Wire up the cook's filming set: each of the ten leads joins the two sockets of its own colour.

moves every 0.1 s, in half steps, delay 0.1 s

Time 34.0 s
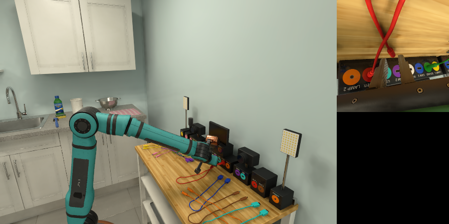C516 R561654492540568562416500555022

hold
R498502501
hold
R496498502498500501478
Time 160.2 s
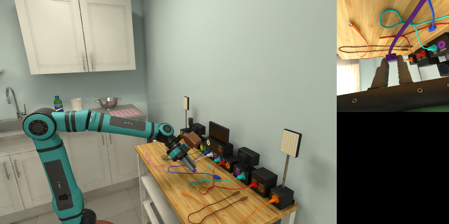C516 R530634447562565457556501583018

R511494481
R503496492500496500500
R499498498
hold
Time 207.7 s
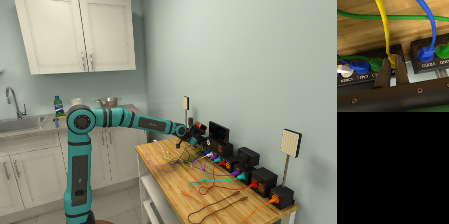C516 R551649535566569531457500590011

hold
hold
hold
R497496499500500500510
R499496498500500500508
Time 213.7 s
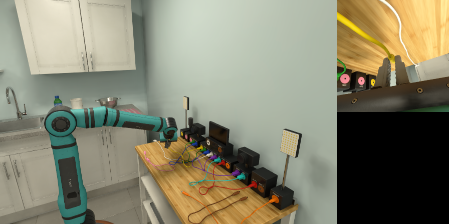C516 R496643540495583556400499492011

R534484635501586497500
R535492632507586497500
R531496627507582497500
R530498621509578496500
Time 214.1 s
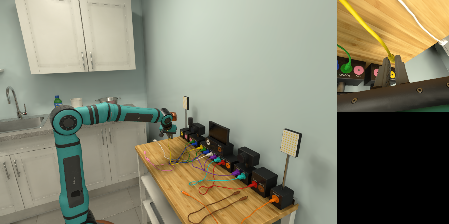C516 R502639560519585550407500535011

R530500617508574494500
R529500615509572491500
R533508609511570486500
R537518604515566480500
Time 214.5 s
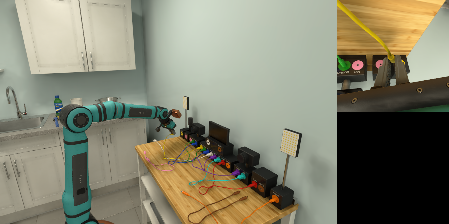C516 R508639579540582540429500571011

R540530587519552471500
R539542563523534465500
R532540538523516465500
R522532518517506472500
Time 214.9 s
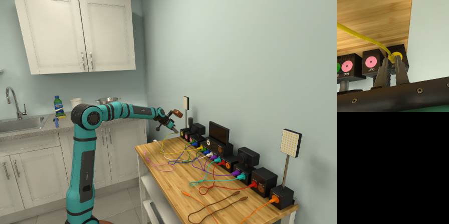C516 R515644594562572530455501589011

R512520507
R505508502505500491500
hold
hold
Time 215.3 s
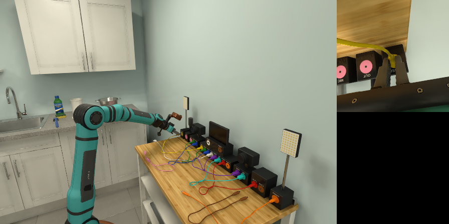C516 R518648597571562533458500591011

hold
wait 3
R500498496
R502498495
hold
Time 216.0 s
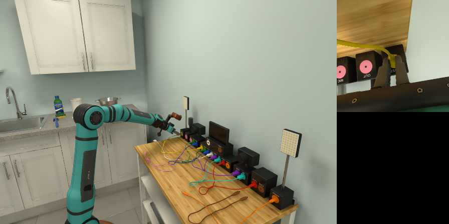C516 R518648597572561534457500590011

hold
hold
R500496500495500509500
R500496500493500517500
hold
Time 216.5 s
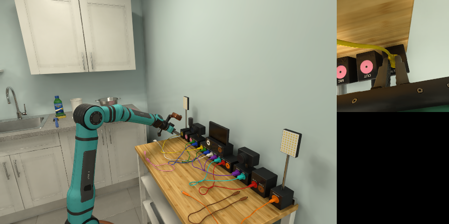C516 R518649596571562533457500590011

R503496501496500511500
R507496501
R513496505
R516496506
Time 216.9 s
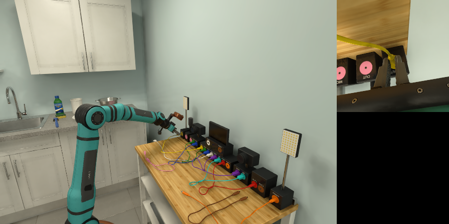C516 R519648597567568531457500590011

R519496507
R521498507
R522498509
R521498507
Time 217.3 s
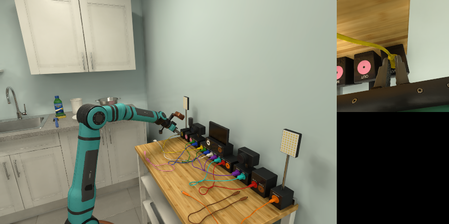C516 R520648598566569531457500590011

R516498506
hold
hold
R504496500
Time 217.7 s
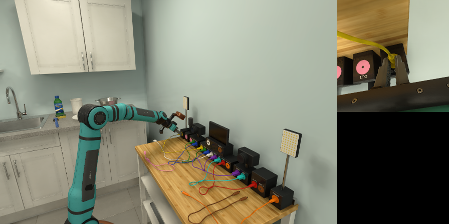C516 R521648598565569531457500590011

R498496496
R496496495
hold
hold
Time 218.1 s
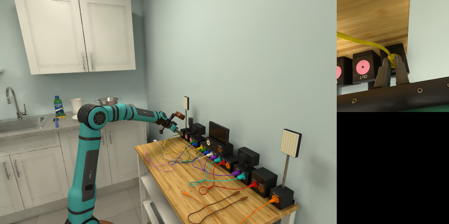C516 R521648598566568531457500590011

hold
R500496496499500498510
R501496497499500498508
hold
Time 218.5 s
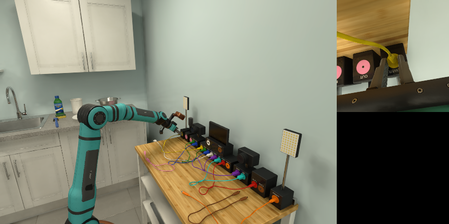C516 R521648598566568531457500590021

hold
hold
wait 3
R490482494
R483466488
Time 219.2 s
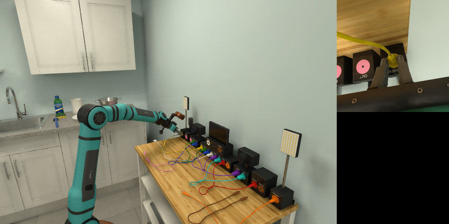C516 R521648598567568531457500590019

R472450484
R467444483501498502517
R461454483498486505500
R457470485495472509500
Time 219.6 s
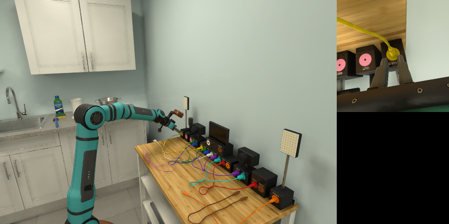C516 R518642597567568531457500590022

R451486486493454512500
R445492487489444514500
R438496488487436515500
R432496488485430514500
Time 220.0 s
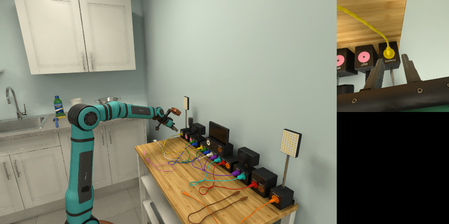C516 R510639595555573541440500580036

R428498488483426515500
R418498486478416515500
R405498484473406513500
R397500481469398510500
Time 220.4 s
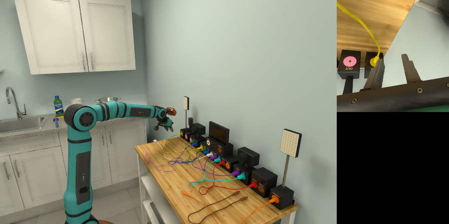C516 R499639593530581550414501550036

R392504479468394507500
R394518478466394503500
R397534476468398498500
R416550478471418496500
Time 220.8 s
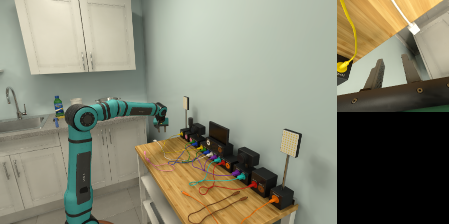C516 R483640591500590543400502495036

R438556483480440496500
R463548489488464497500
R481534493
hold
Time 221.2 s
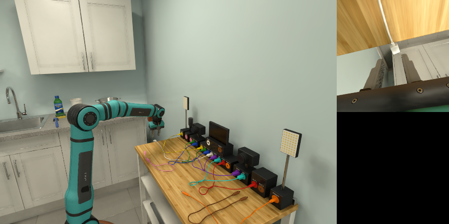C516 R471649589487595529410501457036

hold
hold
hold
R500504500511500504500
R497512504521498507500
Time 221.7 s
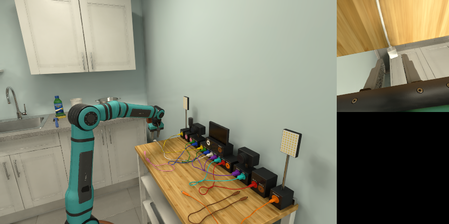C516 R470651588487595527411500455036

R495520504531498509500
R495526504536496509500
R495526504532496507500
R497524504525496506494
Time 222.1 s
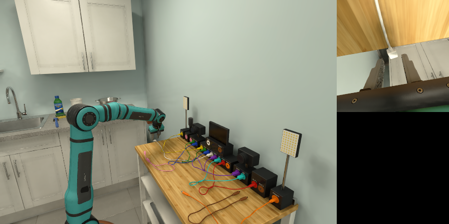C516 R470654589482590540411503454036

R498518501515498504500
R499512498508500503500
hold
hold
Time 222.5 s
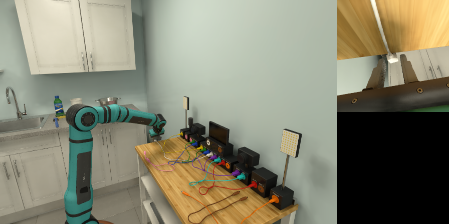C516 R469658590479584550412506453030

hold
R499498498500500500494
hold
hold
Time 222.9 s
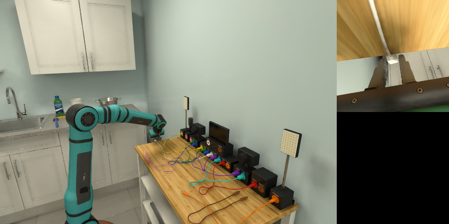C516 R469658590479584550412506453024

hold
R499498498500500500486
hold
hold
hold
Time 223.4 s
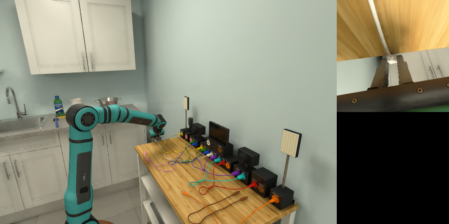C516 R469658590479584550412506453018

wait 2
R499474498
R499450498
R498412496500502500500
R498388487502508499500
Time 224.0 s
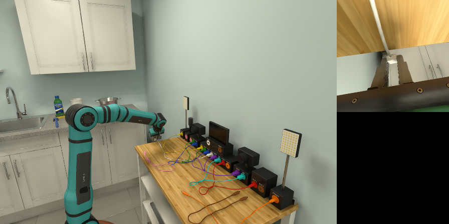C516 R469654590479584550412506453018

R498372468504526503500
R496368442506548504500
R495370416510568506500
R495374398513582505500
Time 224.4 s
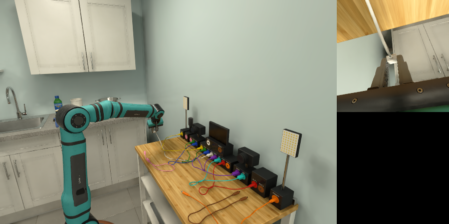C516 R469635584486583554405505468018

R501378386515590504500
R505384382516592501500
R513388380515594499500
R521394379516594497500
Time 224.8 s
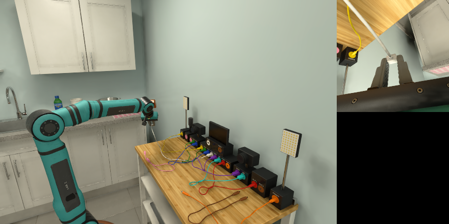C516 R469615567513578561401503517018

R537404375515594495500
R553416375515594495500
R576438377514592491500
R595460385513588489500
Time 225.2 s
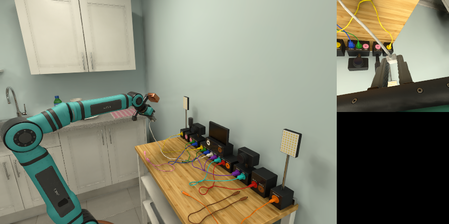C516 R474600547544573552423501564018

R615490398508574489500
R625512410505556493500
R635536426502534495500
R639550439
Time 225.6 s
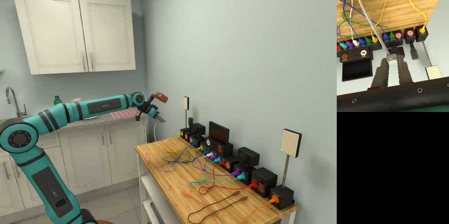C516 R492598530565568534454499589018

R642564449
R643570455
R644578462
R644582466
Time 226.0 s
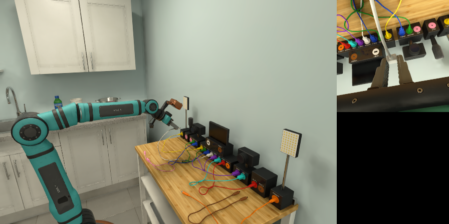C516 R514608522567568532458500591018

R642586471
R639586475
R632580483
R620570491
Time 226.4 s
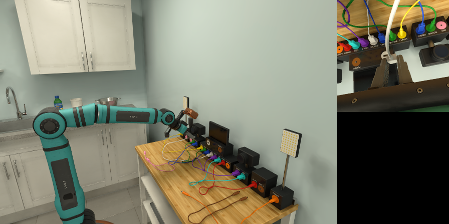C516 R537622517567568531458500591018

R594552501
R566536508
R538518510
R520508508
